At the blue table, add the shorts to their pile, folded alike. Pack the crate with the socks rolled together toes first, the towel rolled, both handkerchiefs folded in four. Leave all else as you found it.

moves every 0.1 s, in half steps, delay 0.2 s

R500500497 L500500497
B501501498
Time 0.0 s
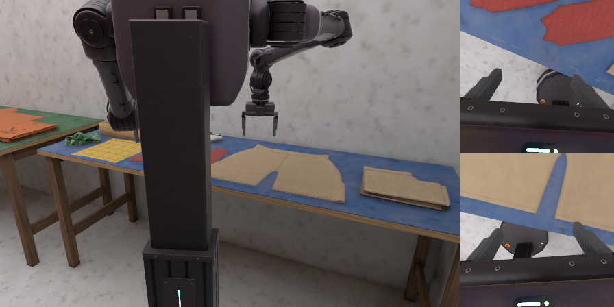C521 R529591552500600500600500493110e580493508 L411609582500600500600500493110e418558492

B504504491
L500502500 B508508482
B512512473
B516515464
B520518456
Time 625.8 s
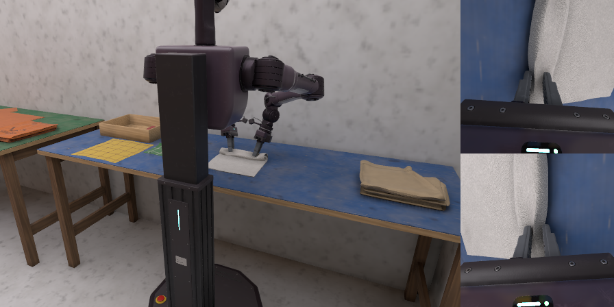C521 R531638619467593483538530588016e584546569 L502638632510593464462470412017e430545635

R498490493530500486497 L496490492530500489497
R498490490530500486500 L496490492530500489500
R496490492529500487497 L495490491530500489497
R495492491529500487500 L496490489531500487500
R495494488530500486500 L495494488530500486497
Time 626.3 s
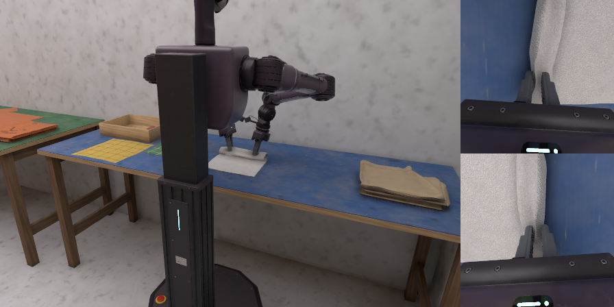C521 R530635617479597508539501592010e592545560 L501635631520598490460499408011e417544635

R496494486531500487500 L493496486529500487500e468496495
R496496486530500489500e516496474 L494498485529500487500
R496498486529500487500e511500480 L496498486530500489500
R493500486530500486500 L494500485530500489500
R491502485530500486500 L493502484531500487500
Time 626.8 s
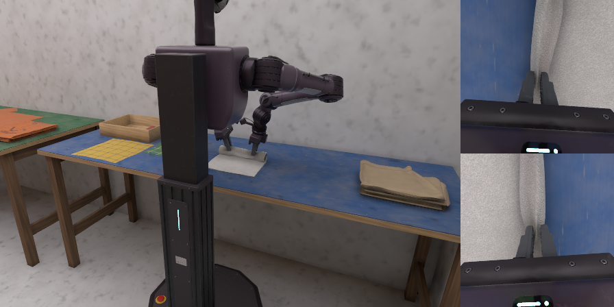C521 R529633614491593535537471588010e597545552 L500633628532593518462529412009e409544633

R491502485530500486500 L493502484531500487500
R493504484529500487500 L494502485530500489500
R493504486529500487500e502496494 L496504486529500487500e493500496
R493504486527502489500e493474528 L496506483527500489500e520480511
R492504488523502491500 L496506486523498491500e548468524
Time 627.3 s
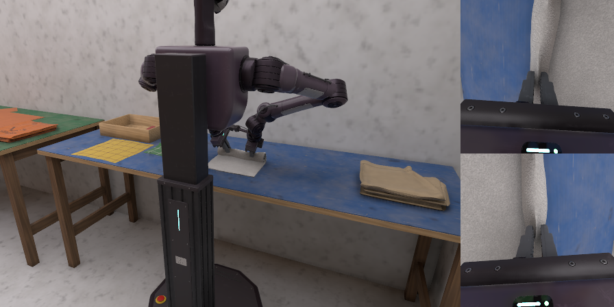C521 R527634610502581559532443576010e598548548 L498634624542580542467557425009e404547631

R495508491520500491500e468470567 L496506489519498490500e566474523
R496508492519500492500e462490562 L496506492518500491500e571490517
R488508495515498497500e472538524 L503506490515502491500e543532502
R491506495514498499500e488584477 L504506493512502492500e502574481
R505506491515502494500e487590469 L493506496514498493500e492582472
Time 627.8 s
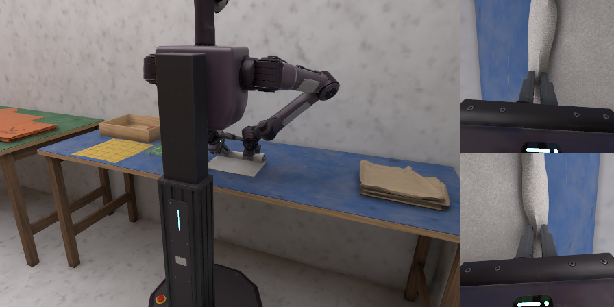C521 R525636608507568572527429565010e591546561 L498635620547568555472571436009e417545634

R509506492514502493500e474566494 L491506498515498494500e511564478
R503506497512502495500e469542513 L495506496512498495500e526546485
L498504499508498496500
L500502500
hold
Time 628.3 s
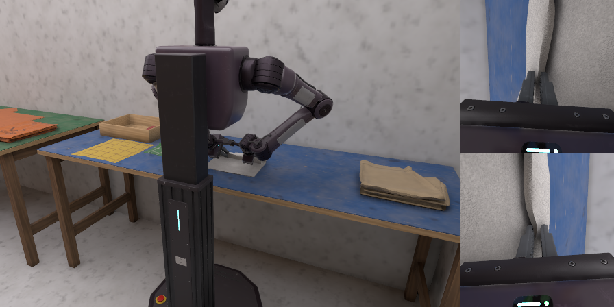C521 R526637606511561578524422558010e586561558 L496637619549561562475578443009e419560629

hold
hold
R500502497501500498514 L500502500500500500516
hold
Re503508490 Le485506496
hold
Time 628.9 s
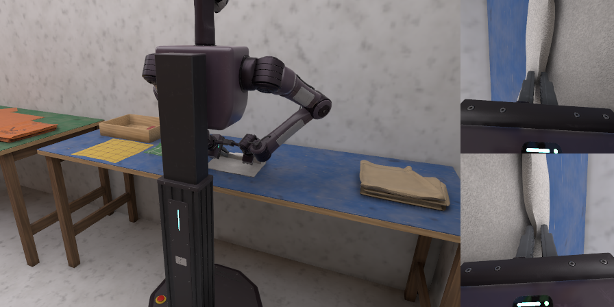C521 R526637606511560579524421557010e585562559 L496637620549560563475579443009e420560629

hold
hold
R500502500500500500508 L500502497500500500508
R498500499e504502493 L498500496
R497498495e506506487 L498498493e485508496
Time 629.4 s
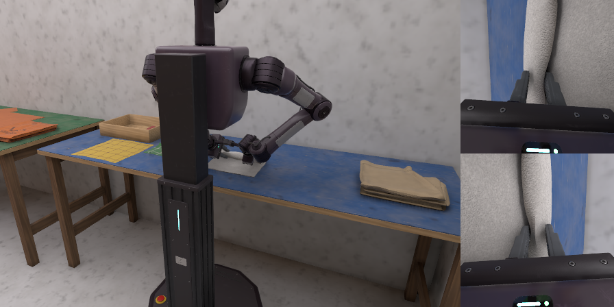C521 R526637606511560579524421557031e586562557 L496637620549560563475579443031e418561629

R495498488499500502500e504512485 L495498488497500500500e482512490
R492500478497500503503e500514487 L490500481497500500503e488514490
R490500474496500502500e496518486 L489500475497500500500e492516488
R489500475e496518486 L490500474496500502500e492518488
R490496481493500502500e508506481 L491496480493500502500e479504493
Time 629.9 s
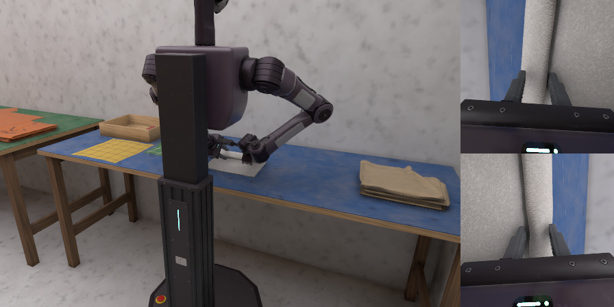C521 R525636603511562578525423558035e586566554 L495636617549562561475578442036e415565626

R493488486488500505500e527484473 L493488486488500505500e464482499
R498486493491500505500 L496486492491500505500e465480502
R500494497495500503503 L498494496496500502503e482490500
L500500497
hold
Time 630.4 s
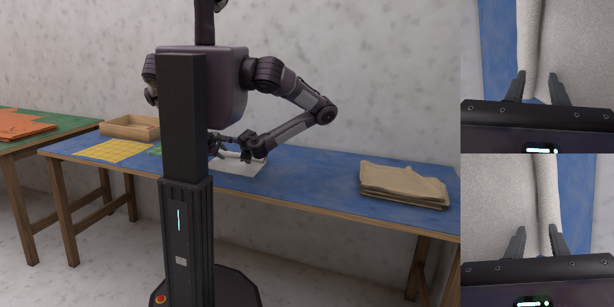C521 R523634599509568573527428564035e591564548 L493634613547568557472572437036e409563626

hold
hold
L498502499
hold
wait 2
R500496497 L500496497
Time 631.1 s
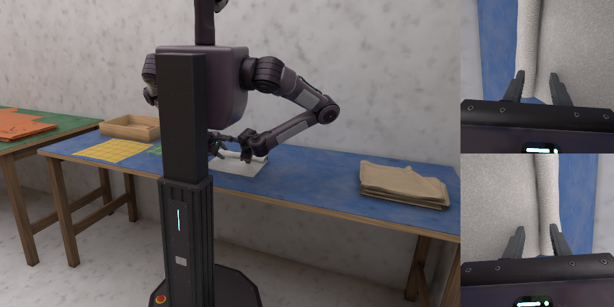C521 R523634600508568573527428564038e591564548 L493634613547568557473572436039e409563626

R498482499e496484505 L500482497e497480500
R498466499e496466505 L500466497e497462500
R498454499e499458502 L498454499e497454500
R500454497e500460500 L500454497e499456502
R500458497e499462502 L500458497e499458502
R498466499e499464502 L500466497e498462499
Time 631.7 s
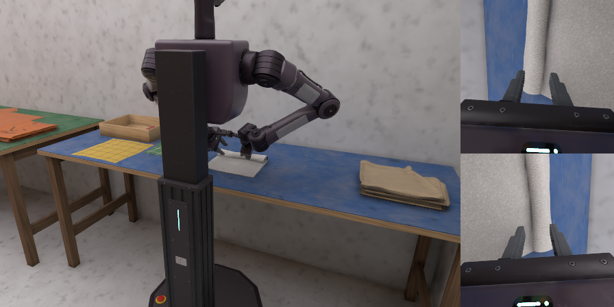C521 R523625600509568573527428564038e591555549 L493625613547568557473572436039e409554626

R498478499e498468499 L498480499e500466497
hold
hold
hold
hold
